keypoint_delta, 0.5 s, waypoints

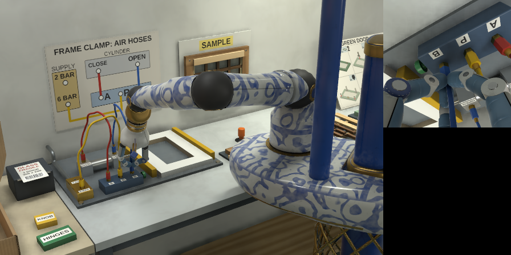R -203 704 1416, -19 94 29, -87 -29 40, 3, tips 0 -8 144, 9 4 145, -11 5 144. Base. Camera 1587, -1 38 92, 100 2 0

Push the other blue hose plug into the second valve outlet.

R500514500496500501504503497t500502499i494498497m506498498 B500500500
